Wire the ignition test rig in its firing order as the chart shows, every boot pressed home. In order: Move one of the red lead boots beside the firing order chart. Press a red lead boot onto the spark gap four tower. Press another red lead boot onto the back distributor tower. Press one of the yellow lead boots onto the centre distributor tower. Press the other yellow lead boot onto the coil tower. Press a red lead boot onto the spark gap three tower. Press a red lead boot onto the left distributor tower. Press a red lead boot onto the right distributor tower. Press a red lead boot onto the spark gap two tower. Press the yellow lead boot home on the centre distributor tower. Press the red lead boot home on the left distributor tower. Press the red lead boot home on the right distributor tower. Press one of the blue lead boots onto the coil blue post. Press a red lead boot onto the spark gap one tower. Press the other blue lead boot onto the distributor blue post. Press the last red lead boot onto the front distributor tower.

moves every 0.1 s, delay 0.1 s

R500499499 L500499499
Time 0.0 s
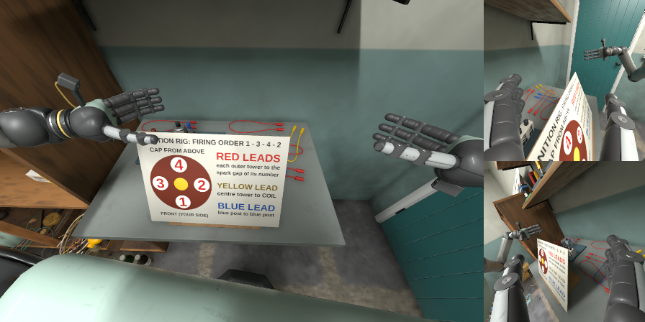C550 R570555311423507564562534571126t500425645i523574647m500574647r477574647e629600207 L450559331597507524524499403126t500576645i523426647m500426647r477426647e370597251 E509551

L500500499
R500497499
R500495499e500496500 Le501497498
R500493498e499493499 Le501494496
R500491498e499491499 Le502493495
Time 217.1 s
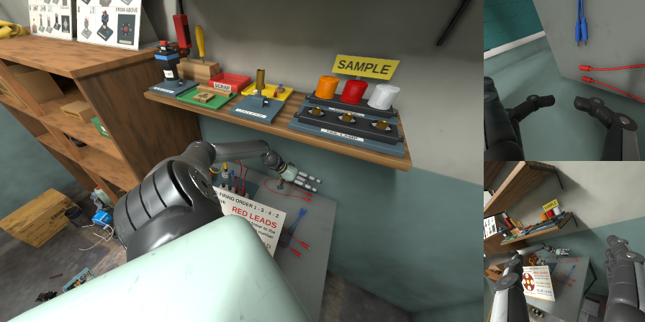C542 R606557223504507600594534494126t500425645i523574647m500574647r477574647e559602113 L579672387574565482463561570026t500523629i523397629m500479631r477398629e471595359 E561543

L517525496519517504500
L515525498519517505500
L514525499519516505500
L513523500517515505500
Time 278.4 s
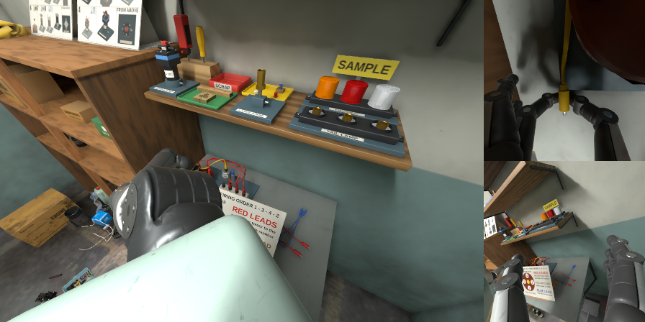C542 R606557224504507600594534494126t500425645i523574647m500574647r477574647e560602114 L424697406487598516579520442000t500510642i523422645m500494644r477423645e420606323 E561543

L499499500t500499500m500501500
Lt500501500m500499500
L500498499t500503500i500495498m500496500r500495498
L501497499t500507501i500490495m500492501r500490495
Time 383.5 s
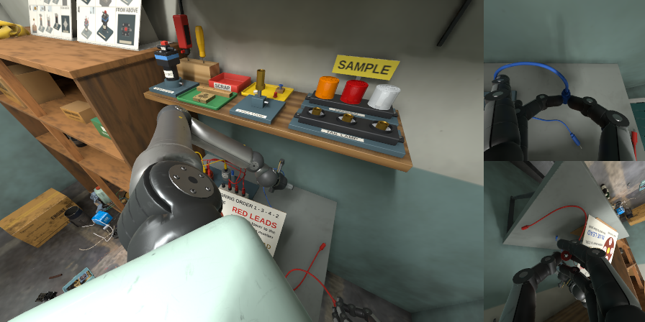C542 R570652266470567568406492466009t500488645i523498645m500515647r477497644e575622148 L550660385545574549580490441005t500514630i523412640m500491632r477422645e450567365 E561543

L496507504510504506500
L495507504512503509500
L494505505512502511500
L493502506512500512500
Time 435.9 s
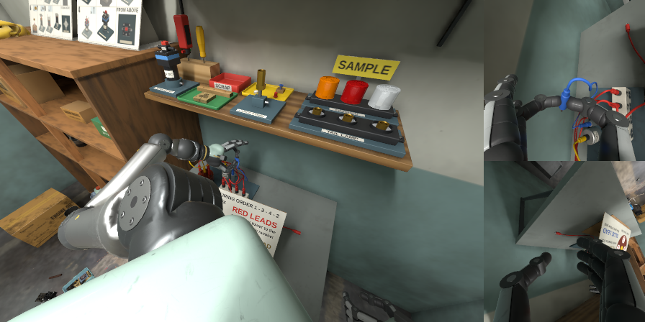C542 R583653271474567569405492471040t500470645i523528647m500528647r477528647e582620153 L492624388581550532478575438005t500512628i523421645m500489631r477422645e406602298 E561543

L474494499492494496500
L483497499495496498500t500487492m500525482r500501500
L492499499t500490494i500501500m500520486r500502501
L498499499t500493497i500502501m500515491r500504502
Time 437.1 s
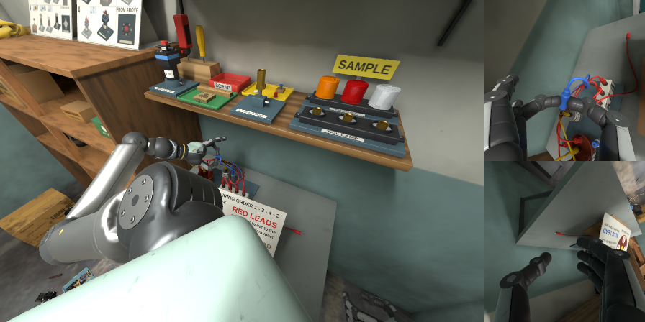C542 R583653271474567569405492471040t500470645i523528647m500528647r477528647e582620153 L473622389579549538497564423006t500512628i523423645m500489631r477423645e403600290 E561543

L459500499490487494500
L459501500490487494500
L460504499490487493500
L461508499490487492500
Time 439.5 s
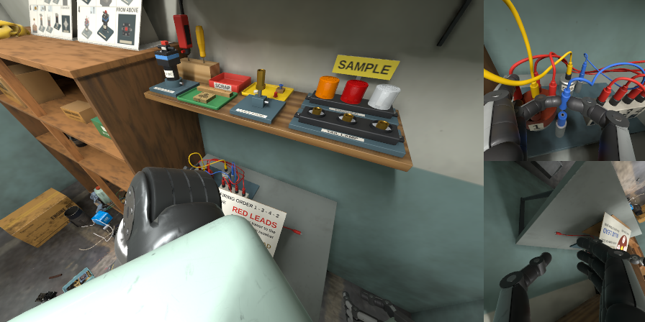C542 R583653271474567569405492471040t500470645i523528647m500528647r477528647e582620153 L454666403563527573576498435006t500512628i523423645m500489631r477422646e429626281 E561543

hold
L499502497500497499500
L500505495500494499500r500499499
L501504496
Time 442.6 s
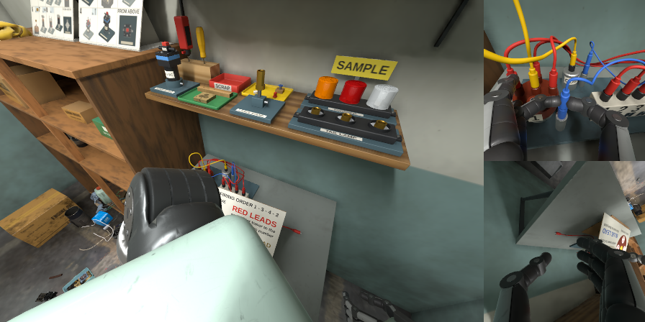C542 R583653272474567569405492471040t500470645i523528647m500528647r477528647e582620154 L454673404557532575580498440005t500512628i523423645m500489631r477422645e432628281 E561543

R499499500 L500499498501500499500
hold
hold
L500498499t500488492i500501500m500522484r500501501
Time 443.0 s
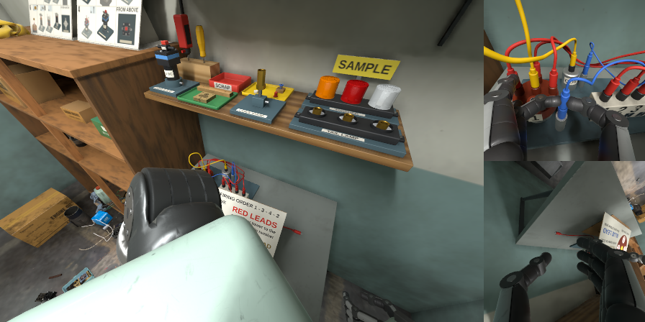C542 R583653271474567569405492471040t500470645i523528647m500528647r477528647e582620153 L455673403558531576580498440005t500512628i523423645m500489631r477422645e433628279 E561543

L500497499m500522485
Lt500489493m500521486
L500497499t500492495m500517489
Lt500490494m500519487
Lt500488492i500499500m500522484
Lt500490494m500518488
L500498499t500497498m500507497
Lt500501500i500501500m500500501
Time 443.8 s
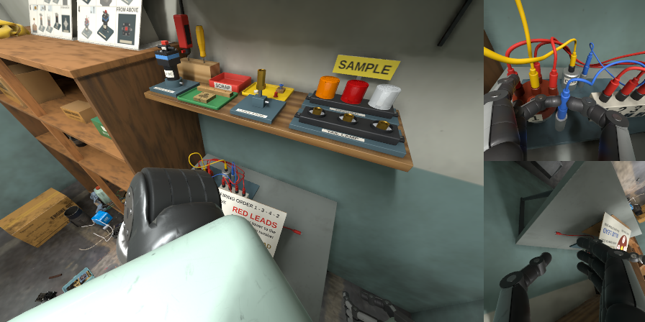C542 R583653271474567569405492471040t500470645i523528647m500528647r477528647e582620153 L455672403558531576580498440006t500512628i523423645m500489631r477423646e433628279 E561543

L500499499m500499500
Lt500501500
L500499499t500501500m500499499
L500498499t500504500i500498499m500497499r500498499
Lt500508501i500490495m500494499r500490495
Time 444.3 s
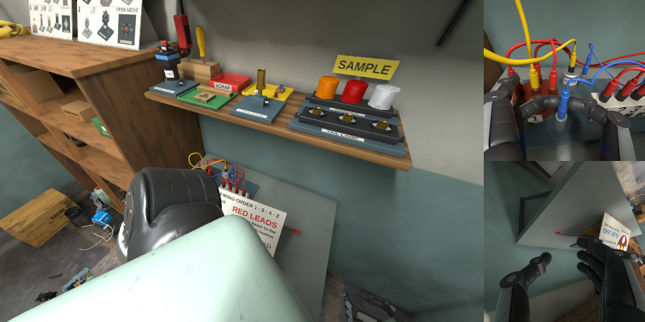C542 R583653271474567569405492471040t500470645i523528647m500528647r477528647e582620153 L455672403558531576580498440010t500514628i523424645m500486631r477423646e432628279 E561543

Lt500508501i500483491m500494499r500486492
Lt500504501m500497500r500486492
Li500484490r500487491
Li500488492r500489492
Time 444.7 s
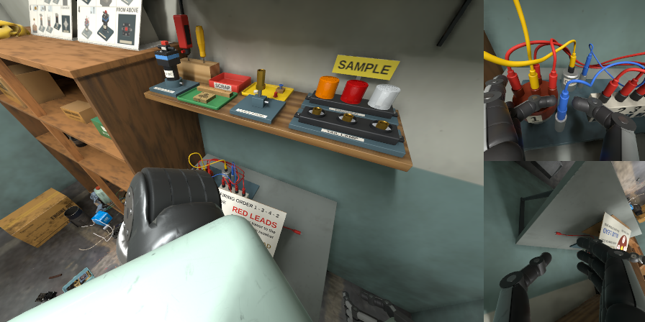C542 R583653271474567569405492471040t500470645i523528647m500528647r477528647e582620153 L455672403558531576580498440021t500520629i523407636m500481631r477408637e432628279 E561543

Lt500499500r500491493
L499500499i500496497r500494495
Lr500496497
Lr500497498
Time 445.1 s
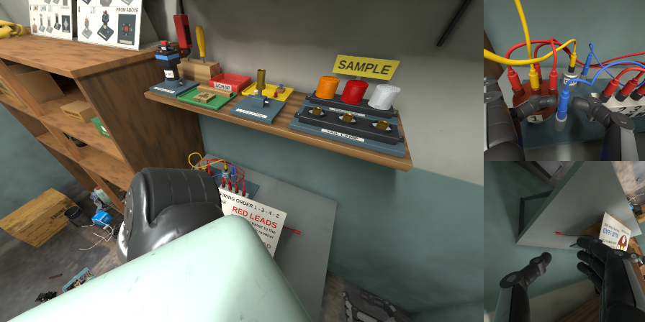C542 R583653271474567569405492471040t500470645i523528647m500528647r477528647e582620153 L454672403558531576580498440021t500520629i523399631m500481631r477399630e432628279 E561543

hold
Li500499499
hold
L498498497
L495497494
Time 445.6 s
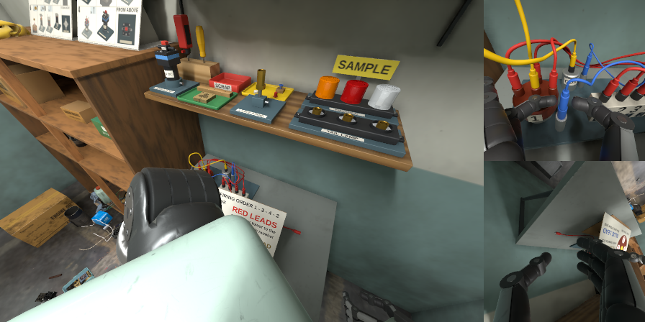C542 R583653271474567569405492471040t500470645i523528647m500528647r477528647e582620153 L454672403558531576580498440020t500520629i523398629m500481631r477397629e432628279 E561543

L491493492500501500500
L487486492501503501500
L482481492503506502500
L478479491504508504500
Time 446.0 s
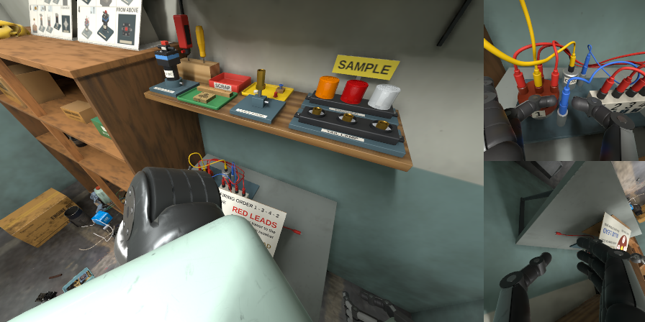C542 R583653271474567569405492471040t500470645i523528647m500528647r477528647e582620153 L450668400560531574578499438020t500520629i523397629m500481631r477397629e427625278 E561543

L474475489505509505500
L469467486507511507500
L469461483508512509500
L473457483509513510500
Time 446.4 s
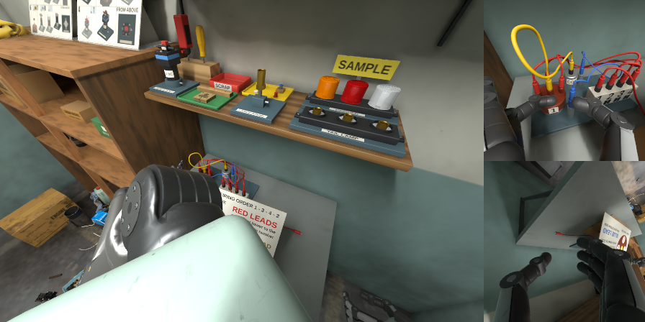C542 R583653271474567569405492471040t500470645i523528647m500528647r477528647e582620153 L439656395567531567568512427020t500520629i523397629m500481631r477397629e415614277 E561543

L481458484510512510500
L489459488511512511500
L498464490511511512500
L505467492511510513500
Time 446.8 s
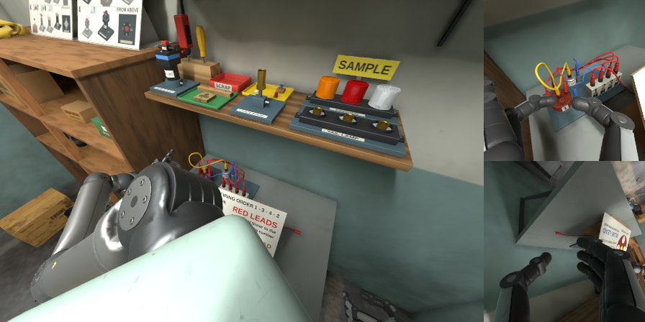C542 R583653271474567569405492471040t500470645i523528647m500528647r477528647e582620153 L432638389573533560550534420020t500520629i523397629m500481631r477397629e405602276 E561543

L512471493511510512500
L519474494511510512500e498496498
L525478496511509512500e505507501
L531482497511509512500e506509502
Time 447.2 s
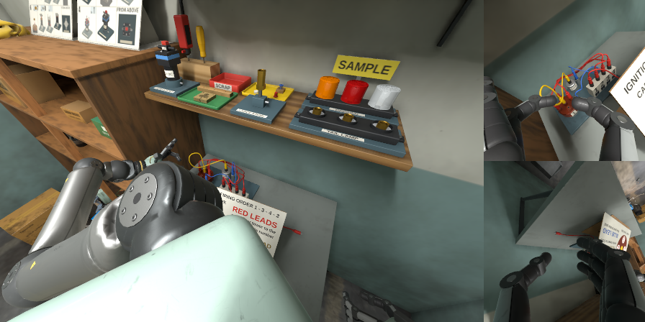C542 R583653271474567569405492471040t500470645i523528647m500528647r477528647e582620153 L438627386574538555530555422020t500520629i523397629m500481631r477397629e404600274 E561543

L536485497512510512500e503506503
L541488497512511511500
L545492496512511510500
L549496496512512510500
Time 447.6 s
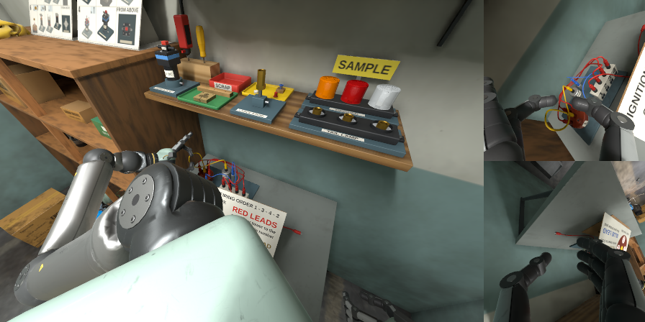C542 R583653271474567569405492471040t500470645i523528647m500528647r477528647e582620153 L455621385575542551508571430020t500520629i523397629m500481631r477397629e406603276 E561543

L551499496511512509500
L553502496511513508500
L554505496510513507500
L553507495509513506500
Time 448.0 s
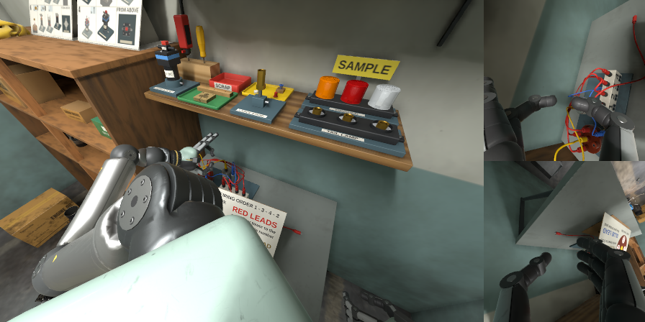C542 R583653271474567569405492471040t500470645i523528647m500528647r477528647e582620153 L477622384578544544485581444020t500520629i523397629m500481631r477397629e408606283 E561543

L552510494508514505500
L552512493508515505500
L551513493507515505500
L551515492507516504500
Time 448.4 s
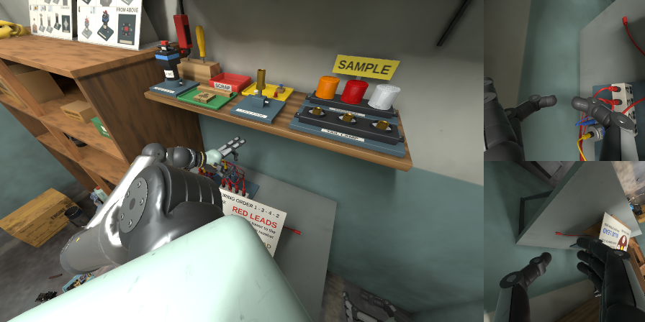C542 R583653271474567569405492471040t500470645i523528647m500528647r477528647e582620153 L500627382583546532468585459020t500520629i523397629m500481631r477397629e411610295 E561543

L550517491507517504500
L548518490506517505500
L545518490506517506500
L543519489506517506500
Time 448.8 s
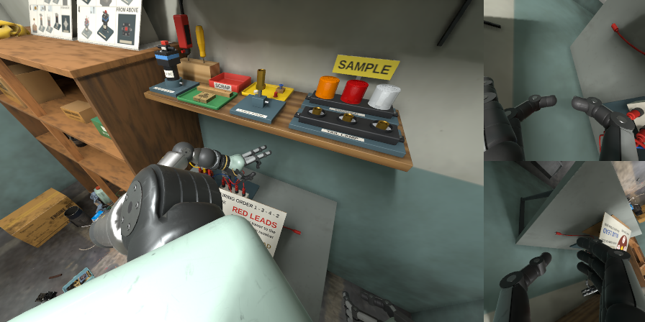C542 R583653271474567569405492471040t500470645i523528647m500528647r477528647e582620153 L522635378585550515454586477020t500520629i523397629m500481631r477397629e417611311 E561543

L541519489506517506500
L538519488506517506500
L535518488506517506500
L532518488507517506500
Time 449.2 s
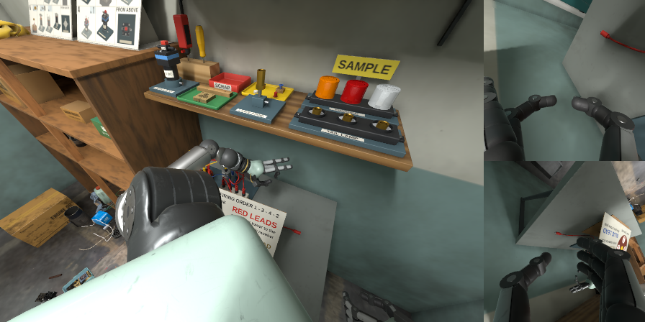C542 R583653271474567569405492471040t500470645i523528647m500528647r477528647e582620152 L540644373582557499443582498020t500520629i523397629m500481631r477397629e426608328 E561543

L529518489508517506500
L526517489508516506500
L524516488508516506500
L523516487509517505500
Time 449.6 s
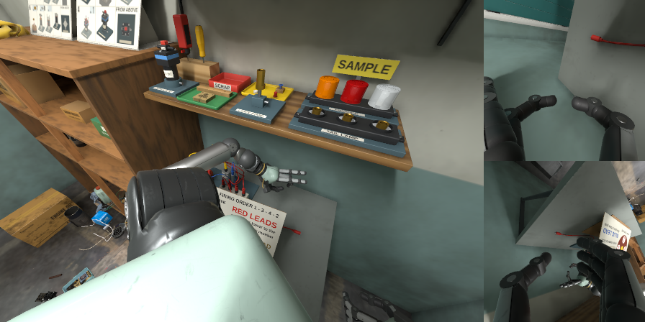C542 R582653271474567569405492471040t500470645i523528647m500528647r477528647e582620152 L552652368574565486438575522020t500520629i523397629m500481631r477397629e437605341 E561543

L520516488509517505500
L518515488509516504500
L517514488510516504500
L515514487510516504500
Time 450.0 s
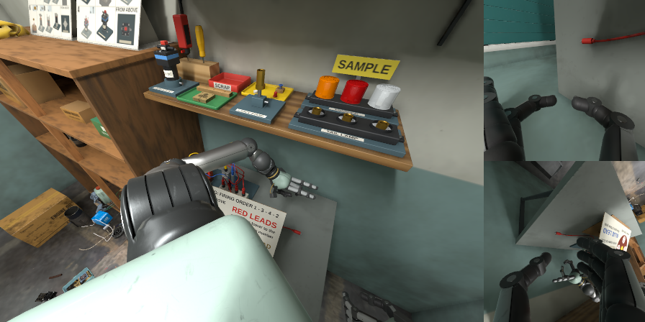C542 R582653271474567569404492471040t500470645i523528647m500528647r477528647e581620152 L561660363565573478442566547020t500520629i523397629m500481631r477397629e449603348 E561543

L514513487510516503500
L512514487510516502500
L510514487510517502500
L509512488510516502500
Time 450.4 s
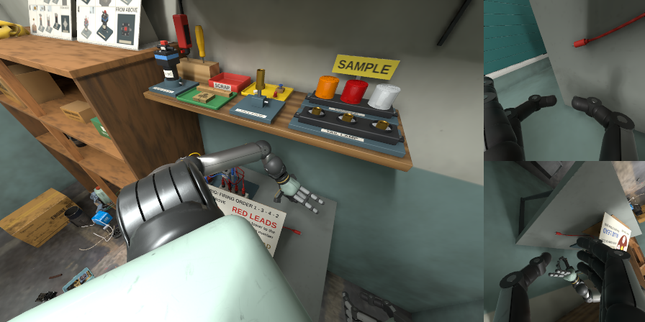C542 R582653271474567569405492471040t500470645i523528647m500528647r477528647e581620152 L567667358556579474454555570020t500520629i523397629m500481631r477397629e459604351 E561543

L508512488511516502500
L506512488511516501500
L505511488510516501500
L503511488510517501500
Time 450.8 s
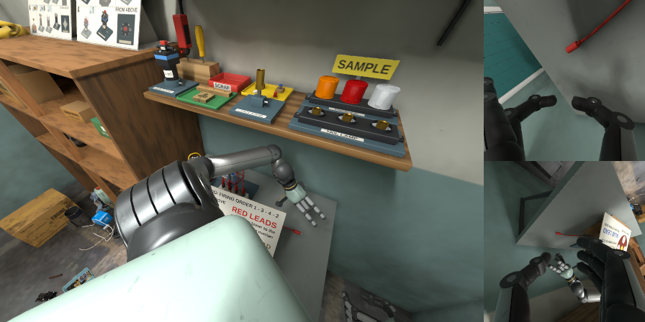C542 R582653271474567569405492471040t500470645i523528647m500528647r477528647e581620152 L570673354548584475472542586020t500520629i523397629m500481631r477397629e466605352 E561543

L502511488510517501500
L500511488510516501500
L499510488509515501500
L499508489508514501500
